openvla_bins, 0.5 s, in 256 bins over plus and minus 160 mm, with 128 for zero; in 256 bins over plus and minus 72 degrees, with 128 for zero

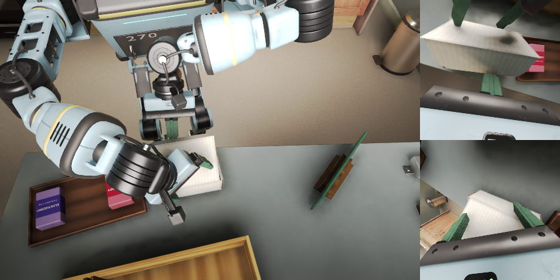R -43 95 639, 38 22 90, -70 70 12, 100. L -90 4 687, 1 88 47, -99 8 -12, 0. Base. Camera 1467, -1 -52 -85

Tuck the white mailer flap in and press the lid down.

128 128 128 128 128 128 231 128 127 124 116 130 127 0 128 128 128
